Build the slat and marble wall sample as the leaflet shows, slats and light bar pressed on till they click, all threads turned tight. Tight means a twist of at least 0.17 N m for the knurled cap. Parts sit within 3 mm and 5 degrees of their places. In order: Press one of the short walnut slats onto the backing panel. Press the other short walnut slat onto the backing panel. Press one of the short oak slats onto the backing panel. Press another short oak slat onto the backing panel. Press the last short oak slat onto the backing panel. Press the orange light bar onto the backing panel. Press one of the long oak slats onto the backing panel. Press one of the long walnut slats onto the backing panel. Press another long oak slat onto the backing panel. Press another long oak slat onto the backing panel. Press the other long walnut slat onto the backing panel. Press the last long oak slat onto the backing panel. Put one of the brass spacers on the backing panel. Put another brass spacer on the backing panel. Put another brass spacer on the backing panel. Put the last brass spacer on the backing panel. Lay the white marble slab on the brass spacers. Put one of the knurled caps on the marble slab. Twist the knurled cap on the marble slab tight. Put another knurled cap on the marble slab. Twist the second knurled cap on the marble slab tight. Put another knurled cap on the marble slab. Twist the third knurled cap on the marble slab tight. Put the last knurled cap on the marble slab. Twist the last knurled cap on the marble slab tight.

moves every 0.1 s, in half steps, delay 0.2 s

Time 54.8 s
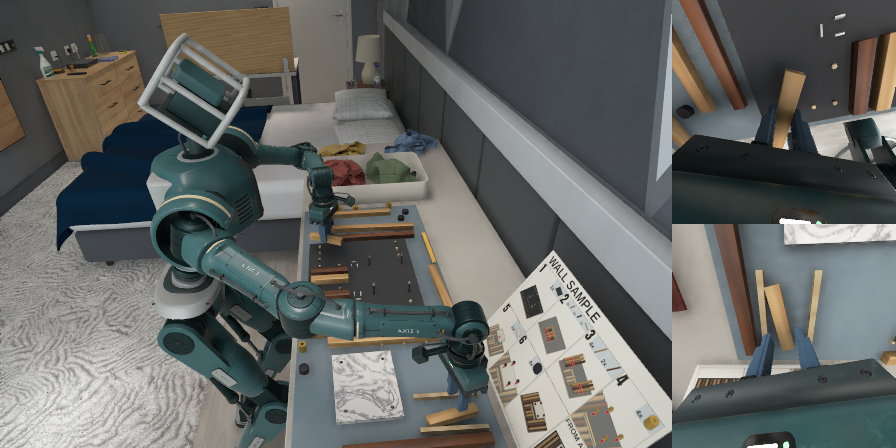C532 R553699393500600500474500596030e478641401 L485696539500600500463500407021e465655613

L506518431498456499500e535508438
L505524451498470499500e518516458
L501530472500482500500
L500526487
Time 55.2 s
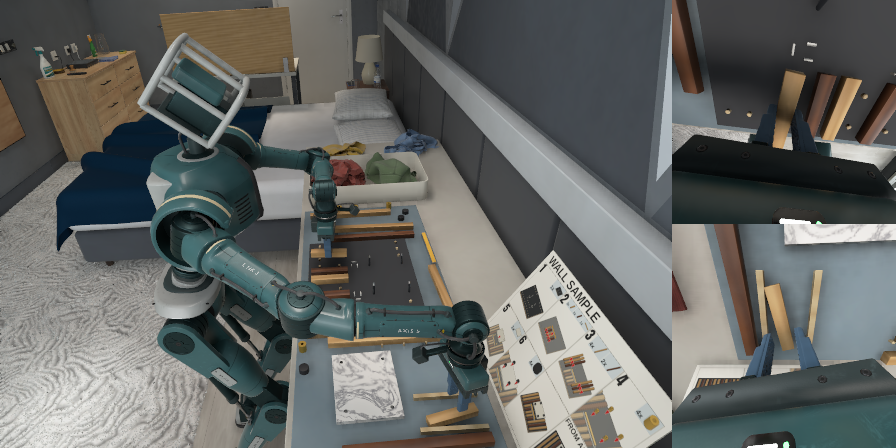C532 R553699393500600500474500596030e478641401 L486699523500600500498500400021e477654598

L500512497498498499500
hold
L500500500
hold
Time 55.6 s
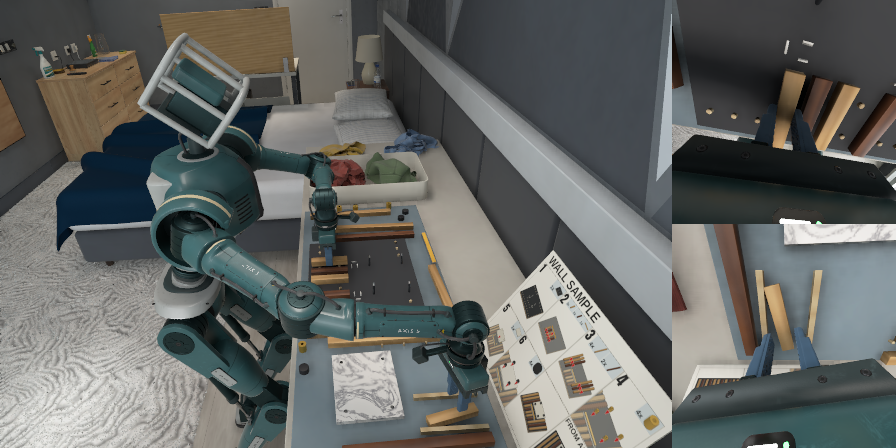C532 R553699393500600500474500596030e478641401 L486703520500600500503500400021e477657595

L498502499
L498504499
L500508500
L500510500
